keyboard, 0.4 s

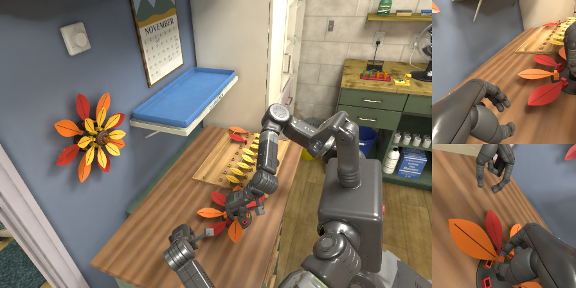R 22 855 722, 1 99 12, -99 0 10, 0, tips 16 35 124, 16 56 126, 6 45 63, -10 43 56, -22 42 51. L -138 857 620, 23 93 30, 45 17 -88, 26, tips 15 -26 124, 24 -68 126, 6 -67 125, -10 -40 66, -21 -39 60. Base. Camera 920, -4 57 82, 100 6 0

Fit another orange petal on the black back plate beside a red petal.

R> f3 x1
